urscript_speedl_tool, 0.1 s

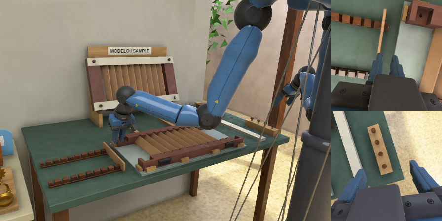R 675 376 1466, -22 85 47, 90 0 43, 94. L -180 466 1065, -19 94 29, 84 1 54, 19. Base. Camera 558, 2 30 96, 100 -5 0

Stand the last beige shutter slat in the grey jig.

speedl(in_tool([0.000, 0.000, 0.000, 0.00, 0.00, 0.00]), a=5) # right
rq_move(0) # right
speedl(in_tool([0.000, -0.011, -0.002, 0.00, 0.00, 0.00]), a=5) # left
rq_move(204) # left
set_base([0.000, 0.000, 0.00])
